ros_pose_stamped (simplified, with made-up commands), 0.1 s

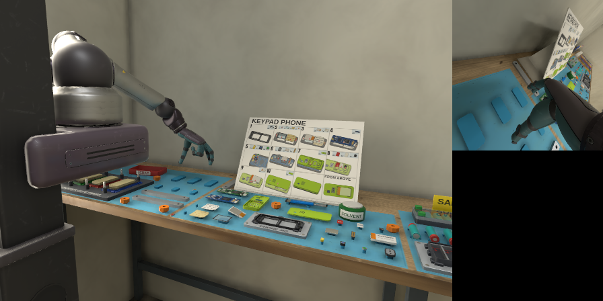R 601 77 893, 2 2 -100, 47 -88 -1, 96, tips 15 -11 123, 23 106 124, 6 105 125, -10 40 66, -21 40 59. Base. Camera -346 -515 1130, 89 43 -17, 44 -90 2
pose: {position: {x: 0.6005, y: 0.0774, z: 0.8931}, orientation: {x: -0.970, y: -0.244, z: -0.011, w: 0.007}}
gripper: {position: 0.0960}
thumb: {thumb_x: 0.0149, thumb_y: -0.0114, thumb_z: 0.1229}
index: {index_x: 0.0233, index_y: 0.1058, index_z: 0.1242}
middle: {middle_x: 0.0060, middle_y: 0.1055, middle_z: 0.1251}
ring: {ring_x: -0.0097, ring_y: 0.0400, ring_z: 0.0661}
little: {little_x: -0.0210, little_y: 0.0395, little_z: 0.0591}
base: {forward: 0.0000, left: 0.0000, turn_left: 0.000}

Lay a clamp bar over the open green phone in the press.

pose: {position: {x: 0.6534, y: 0.0209, z: 0.8911}, orientation: {x: -0.995, y: -0.098, z: -0.002, w: 0.003}}
thumb: {thumb_x: 0.0150, thumb_y: -0.0114, thumb_z: 0.1230}
index: {index_x: 0.0229, index_y: 0.1059, index_z: 0.1238}
middle: {middle_x: 0.0060, middle_y: 0.1053, middle_z: 0.1251}
little: {little_x: -0.0215, little_y: 0.0395, little_z: 0.0584}
base: {forward: 0.0000, left: -0.0002, turn_left: 0.000}
